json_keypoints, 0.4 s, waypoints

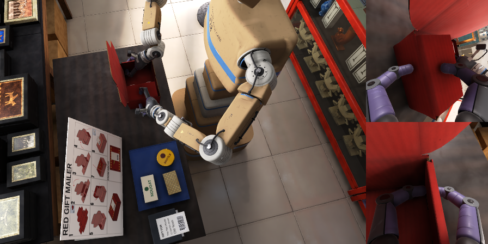R 502 -126 12, 72 -12 -69, -17 -99 1, 5, tips 0 -8 129, 0 13 130. L 458 82 71, 40 -78 -49, -19 -59 79, 45, tips 0 31 130, 0 -31 131. Base. Camera 441 700 1191, -13 -38 -92, -97 23 4
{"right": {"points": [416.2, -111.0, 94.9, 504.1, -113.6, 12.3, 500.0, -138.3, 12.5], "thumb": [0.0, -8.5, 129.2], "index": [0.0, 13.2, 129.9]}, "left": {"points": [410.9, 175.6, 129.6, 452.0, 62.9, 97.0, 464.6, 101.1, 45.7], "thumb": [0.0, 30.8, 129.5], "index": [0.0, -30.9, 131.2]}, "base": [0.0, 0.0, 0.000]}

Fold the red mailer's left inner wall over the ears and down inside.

{"right": {"points": [415.2, -111.1, 92.8, 503.3, -115.9, 10.9, 500.0, -135.6, 10.9], "thumb": [0.0, 1.8, 121.1], "index": [0.0, -6.6, 117.0]}, "left": {"points": [408.4, 168.3, 133.1, 453.0, 59.1, 93.5, 465.2, 102.1, 44.3], "thumb": [0.0, 31.4, 130.3], "index": [0.0, -31.0, 131.2]}}
